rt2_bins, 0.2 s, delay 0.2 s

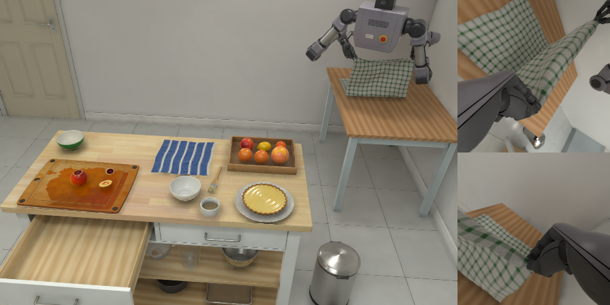R 398 -221 318, -8 12 -99, 81 59 1, 0, tips 14 39 125, 21 51 126, 5 50 124, -12 43 56, -28 40 51. L 197 151 315, -79 -61 -12, -40 36 84, 0, tips 11 -47 123, 21 -49 125, 5 -60 123, -12 -43 56, -28 -40 50. Base. Camera -2738 -407 1452, 71 39 -58, 49 -87 2

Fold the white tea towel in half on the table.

0 128 128 128 128 128 128 255 128 128 128 128 128 128 128 128 128 128 128 128 128 128 128 128 128 128 128 128 128 255 128 128 128 128 128 128 128 128 128 128 128 128 128 128 128 128 128 128
